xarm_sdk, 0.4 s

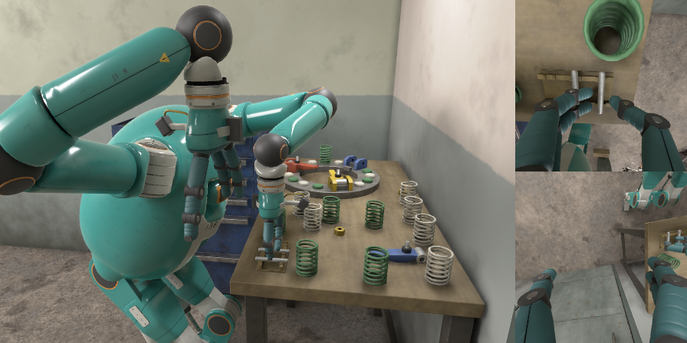R 328 -418 1069, 0 0 -100, 0 100 0, 126, tips 0 -75 146, 12 74 147, -12 74 147. L 336 -145 849, 0 -1 -100, 12 -99 1, 23, tips 0 20 145, 12 -20 146, -12 -20 146. Base. Camera 544 -878 1287, -29 90 -31, 95 30 -2
right.set_servo_cartesian([327.6, -418.4, 1069.3, 179.8, -0.1, -179.9])
right.set_gripper_position(850)
right.move_thumb(0.0, -74.9, 145.6)
right.move_index(11.5, 73.6, 146.7)
right.move_middle(-11.5, 73.6, 146.7)
left.set_servo_cartesian([336.1, -145.0, 849.4, 179.6, 0.1, 7.0])
left.set_gripper_position(155)
left.move_thumb(0.0, 20.2, 144.7)
left.move_index(11.5, -19.9, 146.1)
left.move_middle(-11.5, -20.0, 146.1)
base.move(0.0, 0.0, 0.0)

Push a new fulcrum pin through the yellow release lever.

left.set_servo_cartesian([336.4, -144.9, 834.6, 180.0, 0.4, 7.0])
left.set_gripper_position(25)
left.move_thumb(0.0, 17.1, 146.1)
left.move_index(11.5, -15.8, 146.9)
left.move_middle(-11.5, -16.2, 146.8)
base.move(-0.2, 0.0, 0.0)
